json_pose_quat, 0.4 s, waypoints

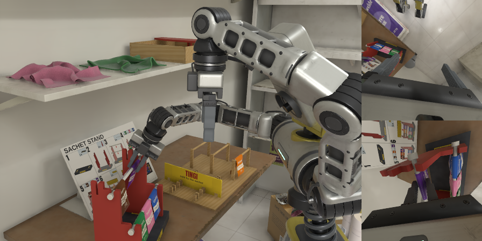R 568 -173 254, 47 -7 -88, -87 15 -48, 21. L 339 219 542, 0 0 -100, 0 100 0, 110. Base. Camera 374 902 774, 3 -95 -31, -100 -4 1
{"right": {"position": [0.568, -0.173, 0.254], "rotation": [0.164, -0.625, 0.741, -0.183], "gripper": 0.021}, "left": {"position": [0.339, 0.219, 0.542], "rotation": [0.000, 0.000, 1.000, 0.000], "gripper": 0.110}, "base": [0.000, 0.000, 0.000]}

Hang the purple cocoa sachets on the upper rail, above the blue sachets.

{"right": {"position": [0.568, -0.172, 0.256], "rotation": [0.163, -0.624, 0.741, -0.185], "gripper": 0.018}, "base": [-0.001, 0.000, 0.000]}
